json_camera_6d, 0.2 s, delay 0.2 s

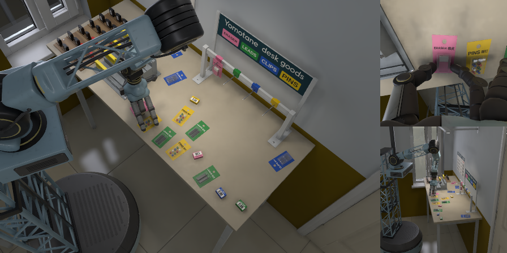R -233 -88 1455, -7 55 83, 51 74 -45, 31, tips 0 -29 176, 30 125 157, 0 26 178, -30 125 157. Base. Camera 2087, 4 -50 -86
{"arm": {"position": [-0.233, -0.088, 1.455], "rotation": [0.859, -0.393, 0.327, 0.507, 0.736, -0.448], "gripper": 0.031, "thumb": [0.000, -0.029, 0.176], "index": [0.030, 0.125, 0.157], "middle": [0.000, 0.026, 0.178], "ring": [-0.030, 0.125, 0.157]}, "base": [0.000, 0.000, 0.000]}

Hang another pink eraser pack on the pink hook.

{"arm": {"position": [-0.231, -0.093, 1.447], "rotation": [0.860, -0.397, 0.320, 0.507, 0.737, -0.448], "gripper": 0.014, "thumb": [0.000, -0.020, 0.173], "index": [0.030, 0.118, 0.163], "middle": [0.000, 0.013, 0.174], "ring": [-0.030, 0.118, 0.163]}, "base": [0.000, 0.000, 0.000]}
